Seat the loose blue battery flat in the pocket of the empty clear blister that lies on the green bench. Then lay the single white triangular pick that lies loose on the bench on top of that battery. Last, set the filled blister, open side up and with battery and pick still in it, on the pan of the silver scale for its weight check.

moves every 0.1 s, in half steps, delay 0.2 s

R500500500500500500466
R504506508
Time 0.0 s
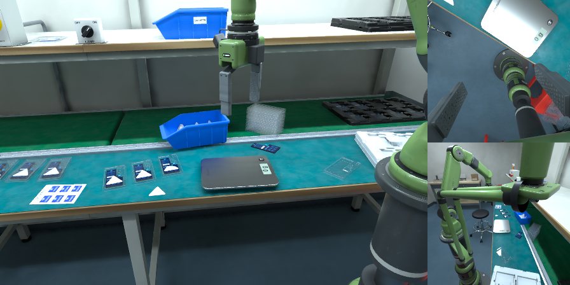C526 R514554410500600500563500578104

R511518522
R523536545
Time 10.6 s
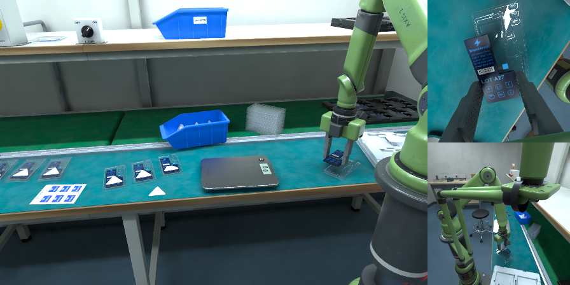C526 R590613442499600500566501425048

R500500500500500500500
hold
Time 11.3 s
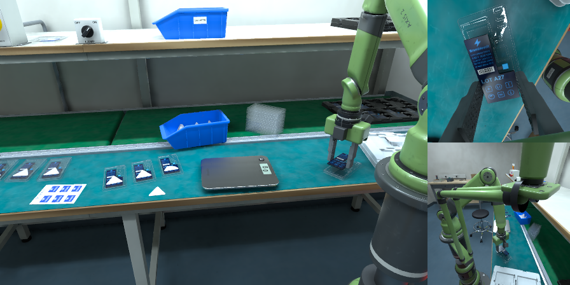C526 R592614440500600500564500423048

R506526506
R502516502
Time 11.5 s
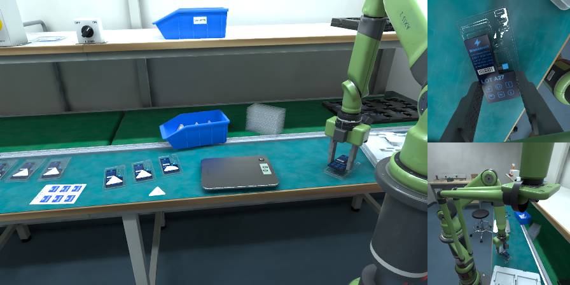C526 R593615440500600500565500424048

hold
hold
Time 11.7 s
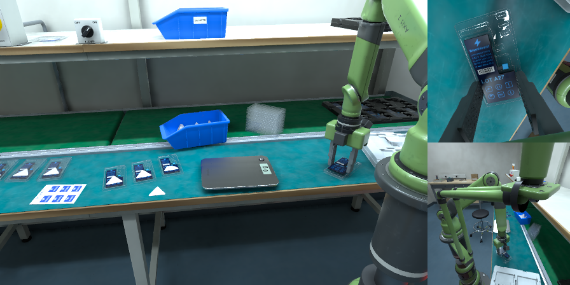C526 R594619441500600500566500425048

hold
R500500500500500500510
R500500500500500500506
hold
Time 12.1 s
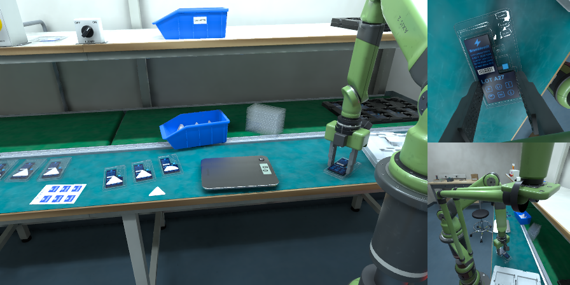C526 R594619441500600500566500425048

hold
hold
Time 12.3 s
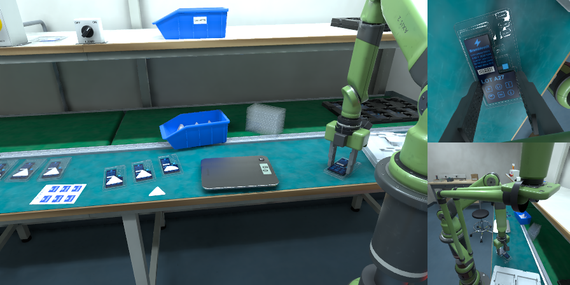C526 R594619441500600500566500425050

hold
hold
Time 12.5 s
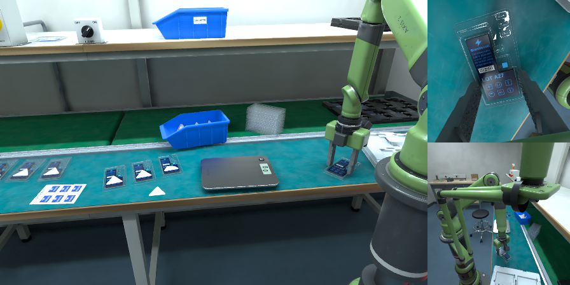C526 R594619441500600500566500425054

hold
R498494498
R498484498500500500493
R490464498
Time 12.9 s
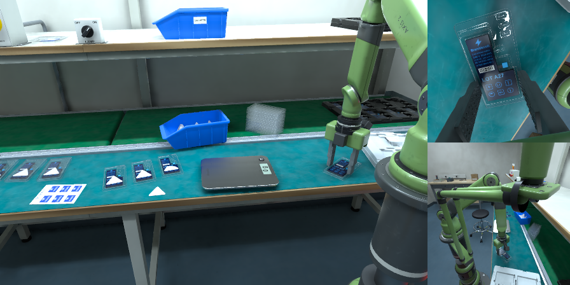C526 R594619441500600500566500425054

R474450497500502500500
R436454492500506500500
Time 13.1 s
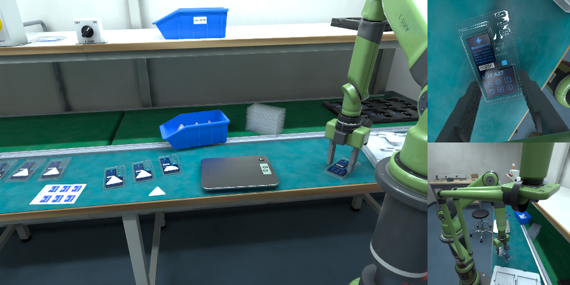C526 R593617441500600500566500425054

R400468485498508502500
R375484480498512502500
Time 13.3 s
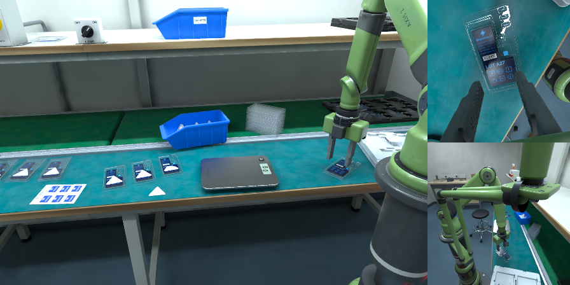C526 R590611441500600500565500424047

R367494478498514502500
R365500478498516504500
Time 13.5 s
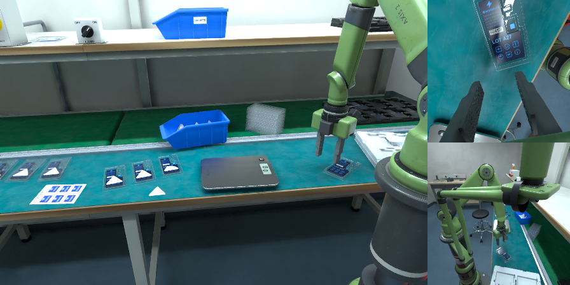C526 R579609439500600500562500422047

R365502480498518504500
R361500480498518504500
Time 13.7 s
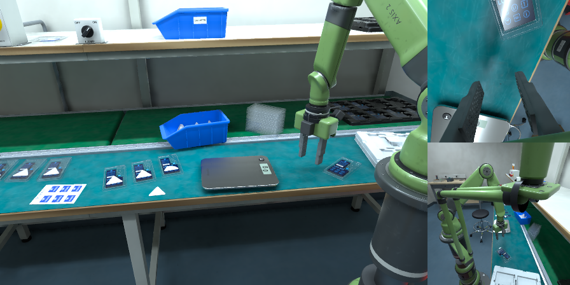C526 R565608436500600499558500419047

R363500480498518504500
R363500480498520506500
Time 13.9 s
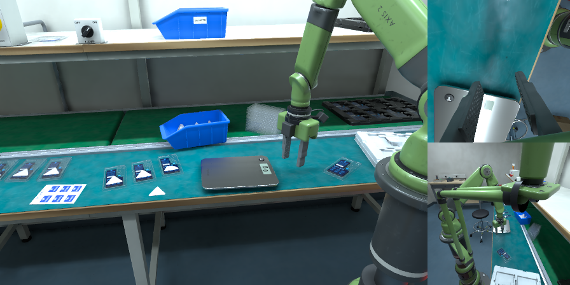C526 R551608434498600499553500415047

R363502480498522506500
R361502480498522504500
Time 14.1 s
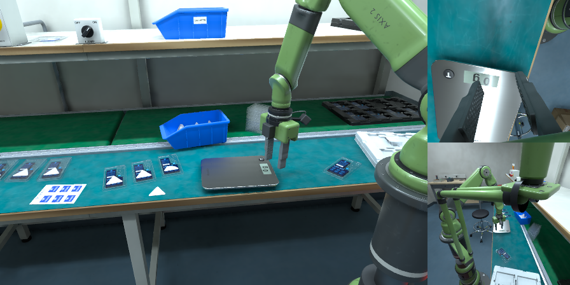C526 R538608432497600498548500412047

R363500480498520504500
R363500480498520506500
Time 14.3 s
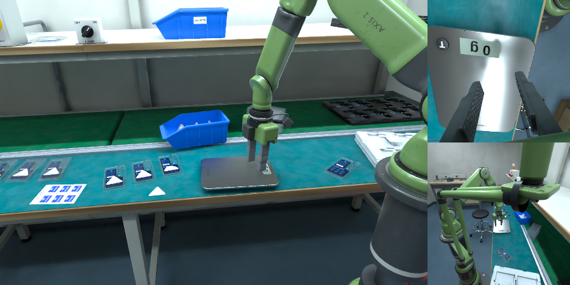C526 R524608430496600498540500409047

R363500480498520506500
R363502480498518504500
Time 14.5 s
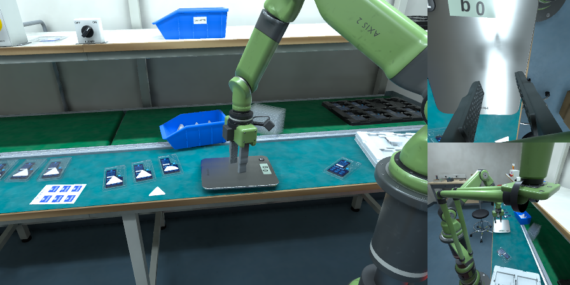C526 R510608428495600498534500406047

R363502482500516504500
R363502482500516504500
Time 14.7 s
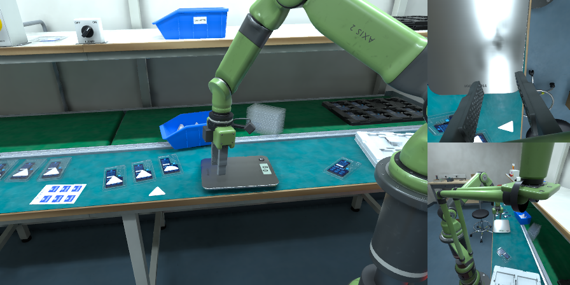C526 R496608425493600498528500404047

R367504482500516504500
R379512484500512504500
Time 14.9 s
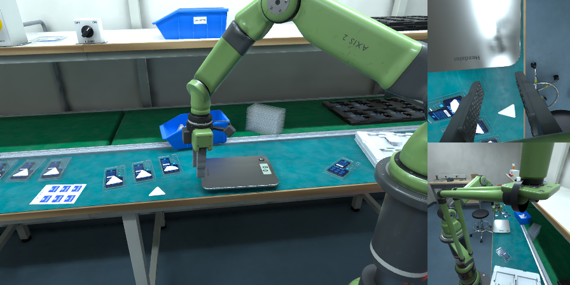C526 R482608423492600498522500402047

R394520485500510504500
R418526490
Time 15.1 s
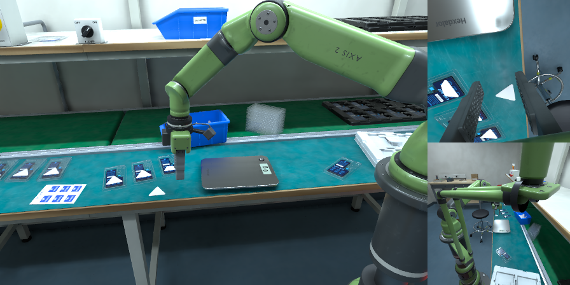C526 R469608421492600498517500401047

R440528494500504502500
R466522497500502502500
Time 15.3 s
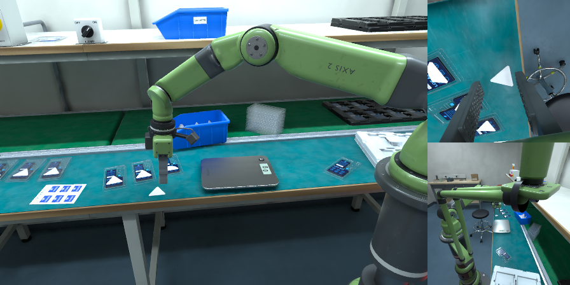C526 R459610420491600499514500401047

R486512500
hold
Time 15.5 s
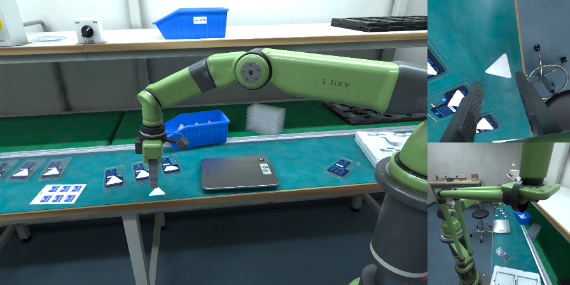C526 R454613419491600499513500401047

hold
R500500500
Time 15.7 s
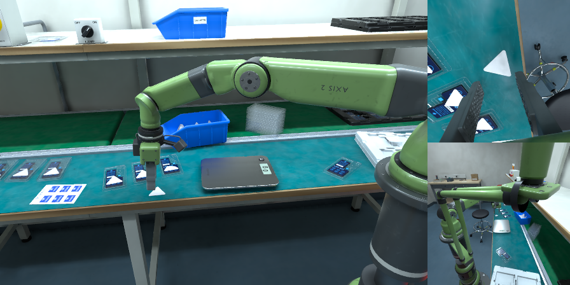C526 R453614419490600499513500401047

hold
hold
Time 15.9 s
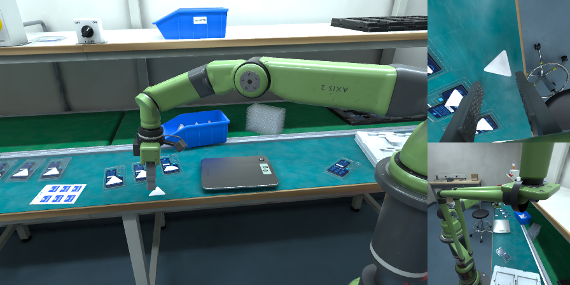C526 R453614419490599499513500401047

R506520500
R512538502
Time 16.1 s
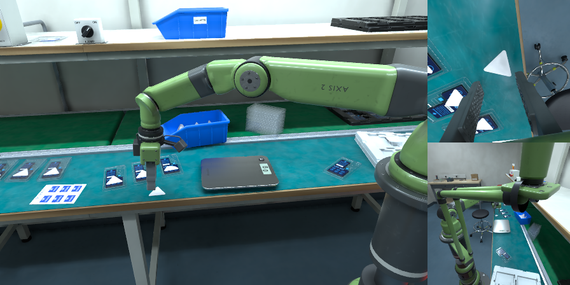C526 R453614419490599499513500401047

R510540502
R504526500500500500496
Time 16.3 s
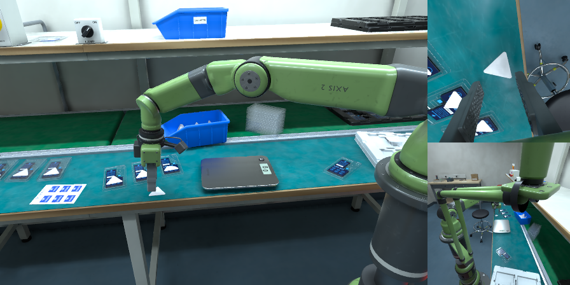C526 R454617419490599499513500401047

R500514500
hold
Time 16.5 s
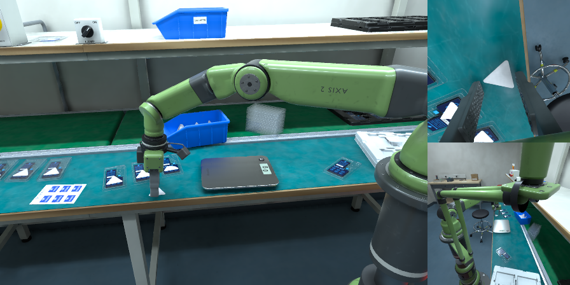C526 R455620419490599499513500401047

hold
hold
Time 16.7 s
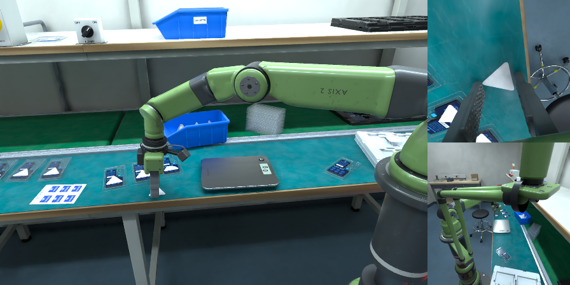C526 R455621419490599499513500401043

R500504502500500500496
hold
hold
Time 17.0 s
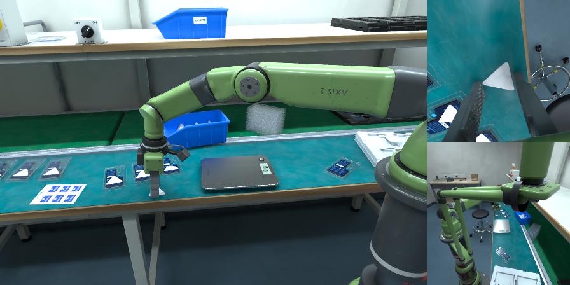C526 R455621419490599499513500401043

hold
hold
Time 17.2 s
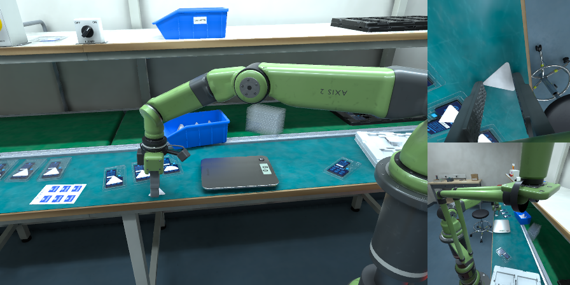C526 R455621419490599499513500401039

hold
R504504486500498500500
R505504472
R511504464502498488500
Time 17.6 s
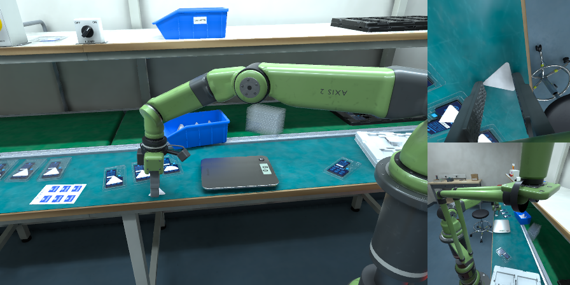C526 R455621419490599499513500401039

R517506465503498480500
R513506478502500484500
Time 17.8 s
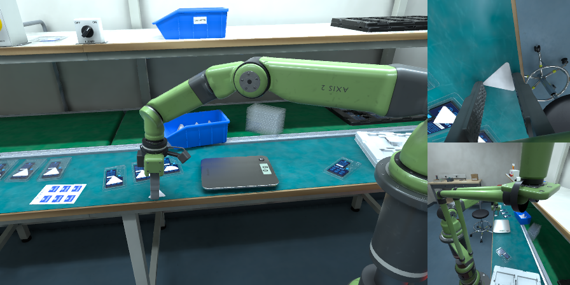C526 R455621416490600499513500401039

R506504492500500492500
hold
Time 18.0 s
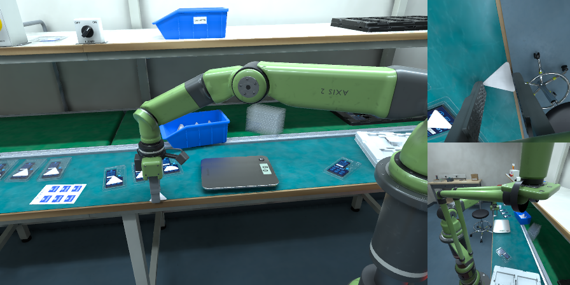C526 R457621413498600500514500401039

R502504498
R502504498500500500500
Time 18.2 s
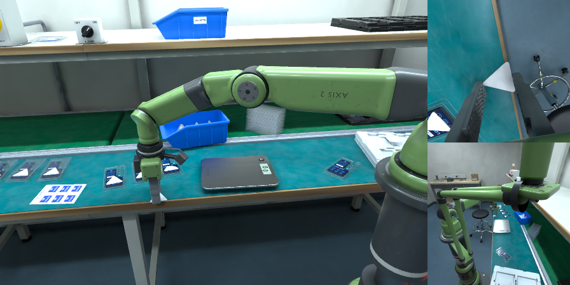C526 R457621412500600500514500401039

hold
hold
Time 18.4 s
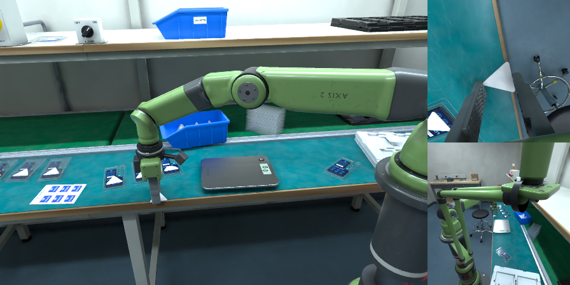C526 R457621412500600500514500401039

R502504498500500500505
hold
